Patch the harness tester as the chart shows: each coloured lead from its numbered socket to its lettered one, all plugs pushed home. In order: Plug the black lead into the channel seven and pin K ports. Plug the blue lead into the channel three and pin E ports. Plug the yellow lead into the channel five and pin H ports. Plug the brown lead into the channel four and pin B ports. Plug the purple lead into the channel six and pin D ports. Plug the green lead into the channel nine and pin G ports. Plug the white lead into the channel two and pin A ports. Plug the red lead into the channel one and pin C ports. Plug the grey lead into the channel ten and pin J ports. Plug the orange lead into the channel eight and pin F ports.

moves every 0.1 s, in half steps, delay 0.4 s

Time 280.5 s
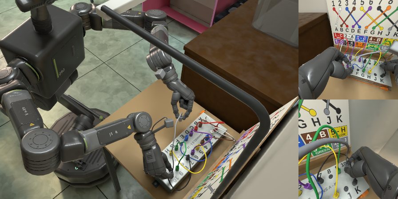C552 R521705331553585498496500400000t513538624i516558626m507545563r490543556l478542551e430644322 L531681376491586449402500518000t515463624i516440626m507455563r490457556l478458551e508655483

R496504505499502502500t504516494i503482493m500500502r500500503l501499503
Rt502500499i500497498m500498507r500496505l501497504
Rt502492500i499504499m500499507r500497508l501498507
Rt502491500i499505499m500499504l500499503
R496498505t501492501m500500502r500500504l500500502
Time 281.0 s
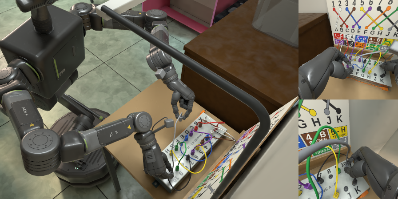C552 R521705331553585498496500400000t513538624i516558626m507545563r490543556l478542551e430644321 L531681376491585449402500518000t515463624i516440626m507455563r490457556l478458551e508654483

R492480506t500494500m499500502r500500502l500500502e497486500 Lt503492498i501509497
R486460511501498498500t500497500l500500502e490476497
R476434519i500499500m500500502e482466493
R467416525500498500500t499499500m500500502l500500501e479462494
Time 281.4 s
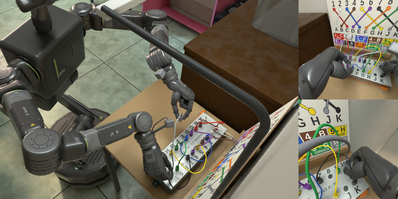C552 R521706331552585497495500400006t515533624i516562625m507544570r490540564l479540557e431644322 L531681376491586449402500518000t515463624i516440626m507455563r490457556l478458551e508654483

R461414525499496502500t499500500m500500502e474460491 Lt500491497
R454424522499492504500t499502500e466464488
R439454515499484507500e449476477
R426478509498474509500t500502500e431490467 L497498497500498500500
